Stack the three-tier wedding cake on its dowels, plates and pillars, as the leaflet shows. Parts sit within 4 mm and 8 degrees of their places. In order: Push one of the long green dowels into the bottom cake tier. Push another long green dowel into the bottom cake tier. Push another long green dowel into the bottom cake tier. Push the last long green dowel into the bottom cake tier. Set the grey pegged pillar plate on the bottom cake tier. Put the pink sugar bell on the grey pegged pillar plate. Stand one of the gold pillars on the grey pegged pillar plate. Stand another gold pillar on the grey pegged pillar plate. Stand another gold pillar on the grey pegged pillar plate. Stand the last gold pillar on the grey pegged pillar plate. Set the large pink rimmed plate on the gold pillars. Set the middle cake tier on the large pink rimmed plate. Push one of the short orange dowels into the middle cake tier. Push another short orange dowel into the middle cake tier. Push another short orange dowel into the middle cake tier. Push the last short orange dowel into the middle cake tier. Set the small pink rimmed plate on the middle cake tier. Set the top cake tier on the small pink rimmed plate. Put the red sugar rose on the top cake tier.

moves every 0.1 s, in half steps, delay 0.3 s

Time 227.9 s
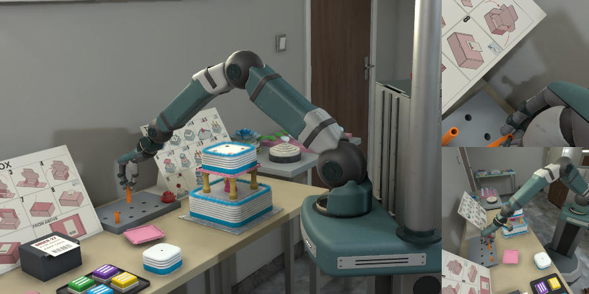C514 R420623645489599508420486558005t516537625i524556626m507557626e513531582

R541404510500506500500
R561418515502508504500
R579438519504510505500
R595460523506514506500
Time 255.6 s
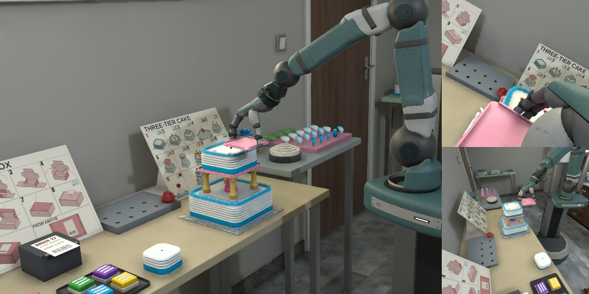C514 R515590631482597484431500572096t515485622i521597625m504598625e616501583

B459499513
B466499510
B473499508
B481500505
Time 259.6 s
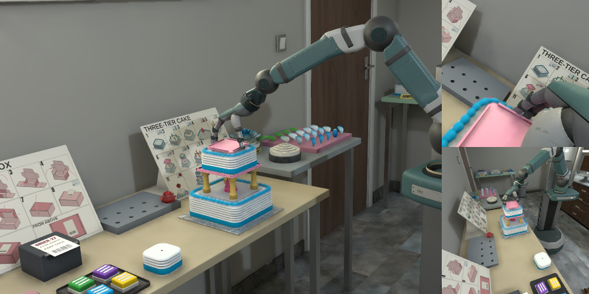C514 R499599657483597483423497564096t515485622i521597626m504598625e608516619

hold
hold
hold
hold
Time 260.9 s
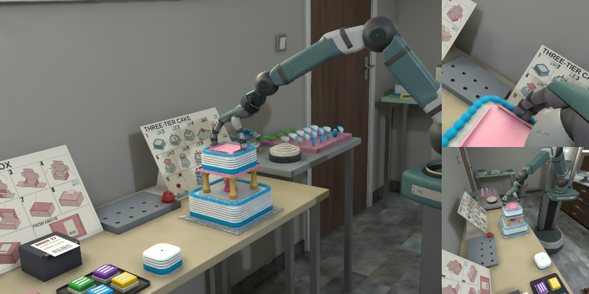C514 R499600657483597483423497564096t515481620i521601625m504602625e608517619

Rt498503502
Rt499501501
Rt500500499
Rt501500500
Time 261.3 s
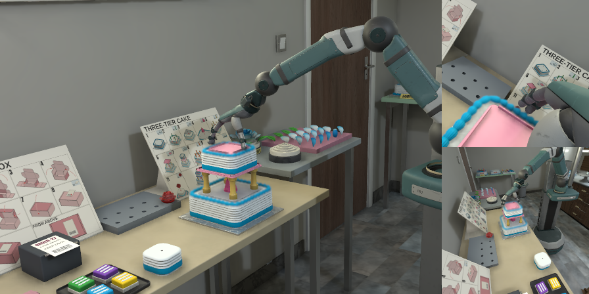C514 R499600657483597483423498564096t515480619i521614620m504614621e608517619

R502496499
R502476499
R500454500
R500448500
R500454500
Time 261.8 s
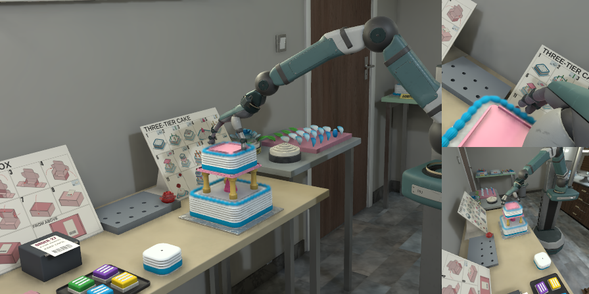C514 R499599657483597483423498564096t515480619i521614620m504614621e608516619

R500472500
hold
hold
hold
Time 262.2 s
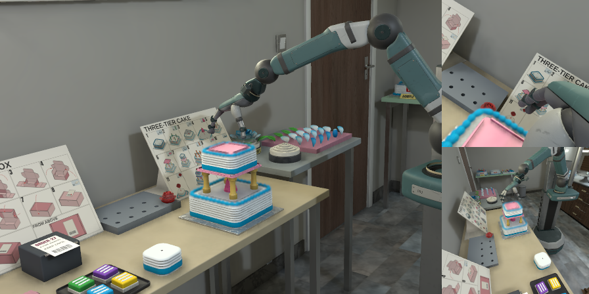C514 R499589657483597483423497564096t515480619i521614620m504614621e611514618

B502500500
B508500500
R499500498 B517500500
B527500500
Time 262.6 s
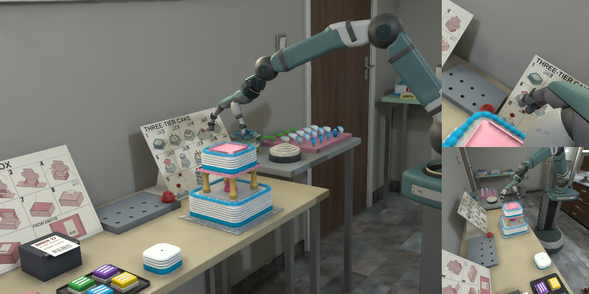C514 R499588657483597483423497564096t515480619i521614620m504614621e611514618

B536500501
B543500501
B550500501
B556500501
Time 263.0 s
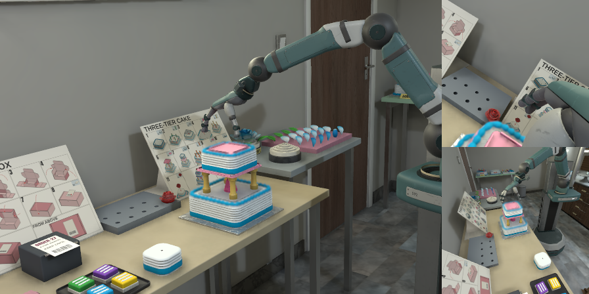C514 R492588651483597483423497564096t515480619i521614620m504614621e605514614

B561500501
B564500501
B567500502
B569500502
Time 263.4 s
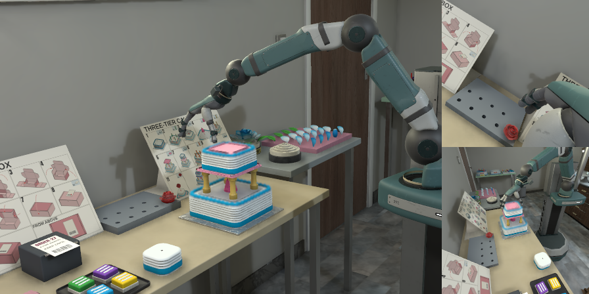C514 R474588637483597483423498563096t515480619i521614620m504614621e589514600

B569500502
B567500501
B564500501
B561500501
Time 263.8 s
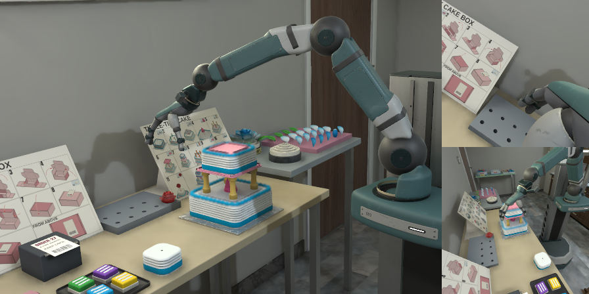C514 R450588617483597483423498563096t515480619i521614620m504614621e566514582

B556500502
B550500501
B543500501
B536500501
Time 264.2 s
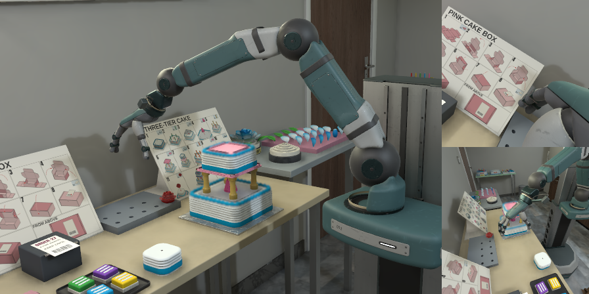C514 R428588599483597483422498563096t515480619i521614620m504614621e543514563

B528500501
B518500500
B509500500
hold
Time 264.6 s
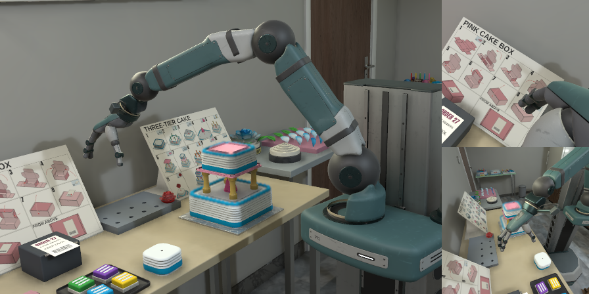C514 R414588587483597483422498563096t515480619i521614620m504614621e528514551

hold
hold
hold
R522500492t500506503i500494503m500495503
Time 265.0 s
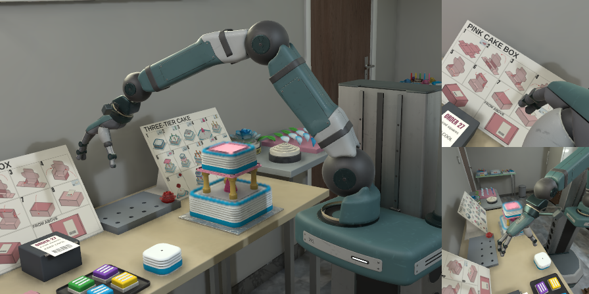C514 R412588585483597483422498563096t515480619i521614620m504614621e524514547

R550500481502498499500
R575496472504496500500m500495503
R590500466504494499500t500504501i500496502m500499500
R595510464506494498500t500501500i500499500m500499500
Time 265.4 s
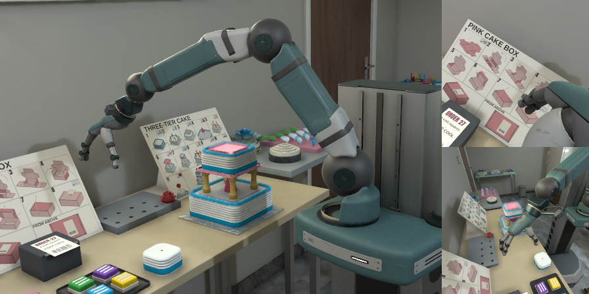C514 R415589584483597483422498562096t515482620i521611622m504612622e526513547

R594524465506494498500t500502500i500498501m500499500
R586544467503496497500t500504501i500496501m500497501
R575562472503496497500t500499500i500503499m500500501
R556580479
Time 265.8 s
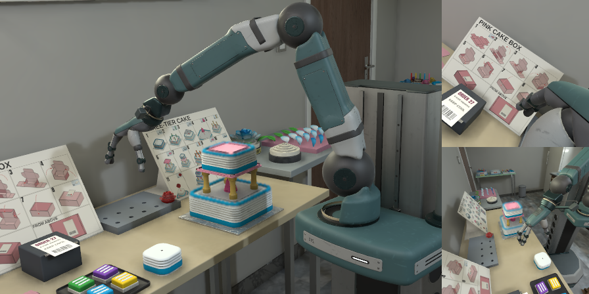C514 R435590577484598486419495559096t515487622i521606624m504609624e541506541

R541592484m500501500
R526600490
R515604494
R511602496
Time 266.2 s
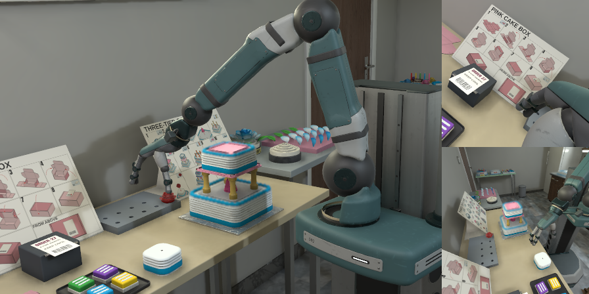C514 R450605571485598488418494557096t515487622i521608623m504609625e549503538

R509594496
R507574497
R506550498
R504526499
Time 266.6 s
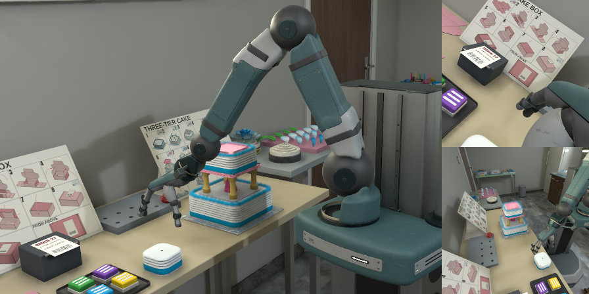C514 R453627570485598488418495557096t515486622i521608623m504608624e538507542

hold
hold
hold
hold
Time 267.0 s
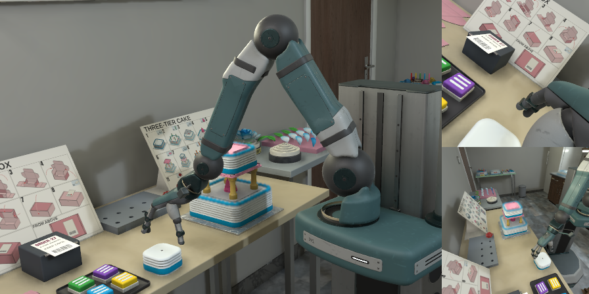C514 R454637569485598488418495557096t515486622i521608623m504608624e529511546

Ri501499500
Rt500501501i502498501m501499501
Rt501502501i503498501m502498501
hold
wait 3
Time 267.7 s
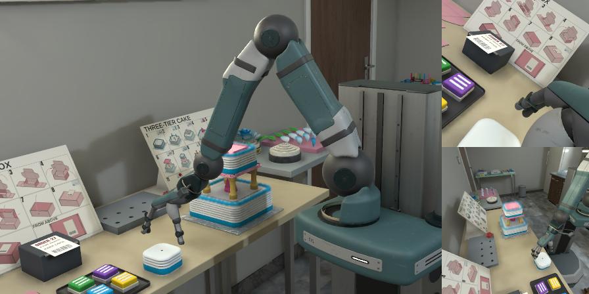C514 R454637569485598488418495557096t515488623i524606624m506607625e529511546

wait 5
R497516499498502501500
R496534495496504501500
R496540495
R497538497499502503500
R499534498
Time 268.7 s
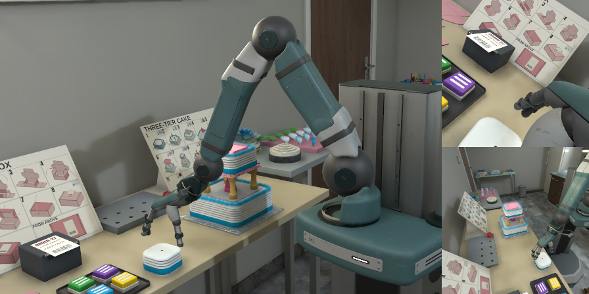C514 R454639569485598487419495558096t516488623i524606624m506607625e528512546

R500528500500500500500t499510501i500495501m501494500
R500518500t499517501i500488501m501488500
R500508500t499516501i500487501m500488500
Rt500512500m500488500
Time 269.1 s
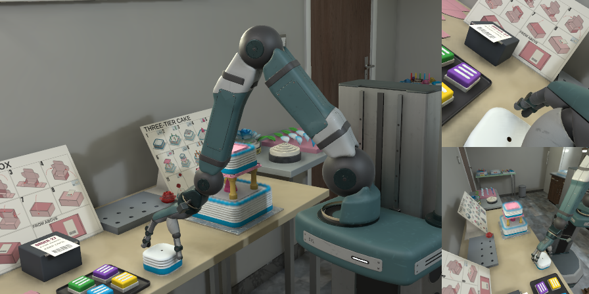C514 R453648568484598486419495559096t516490623i524605625m506606625e519518549

Rt500504501i500499501m499500500
Rt500508501i499498501m500499500
R500500500t500510501i499496501m500498500
hold
Ri500494501m500495500
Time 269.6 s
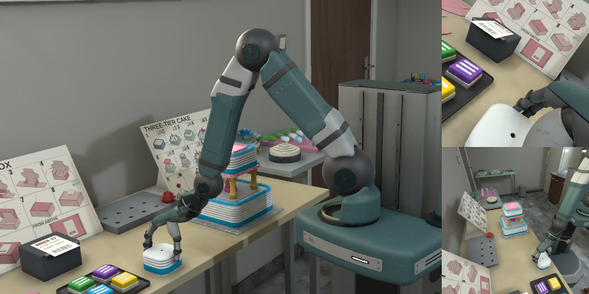C514 R453649568484598486419495559083t515500624i524598625m506597625e519518549

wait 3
R500498500
R500490500
R501478502
R501464502
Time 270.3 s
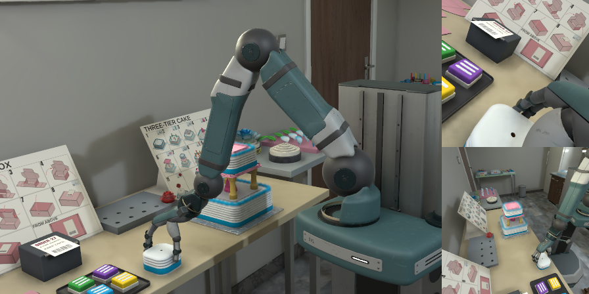C514 R453649568484598486419495559079t515503625i524596626m506596625e519518549

R500448500
R500428500
R502412499
R502404499
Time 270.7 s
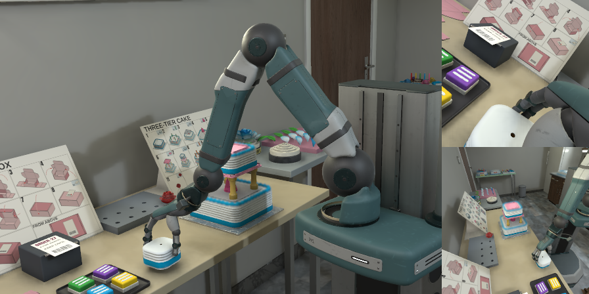C514 R453643569484598486419495559078t515503625i524596626m506596625e522516548

R500402500
R500402500
R499402498
R499400498
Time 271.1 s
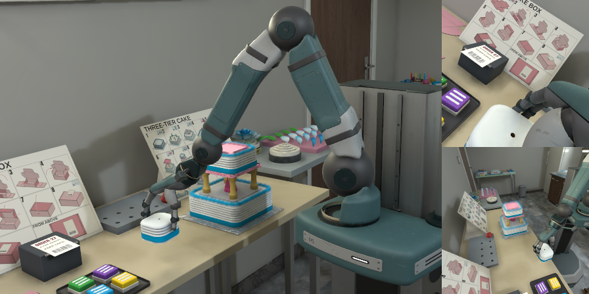C514 R453624569484598486419495559078t515503625i524596626m506596625e537507542

R500402500
R500406500
R498414501
R498434501
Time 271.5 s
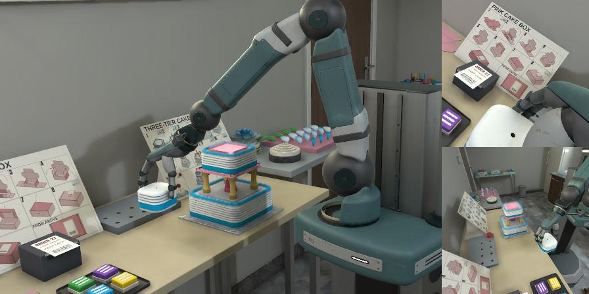C514 R453602568484598486419495559078t515503625i524596626m506596625e553502536

R500456500
R499478498
hold
hold
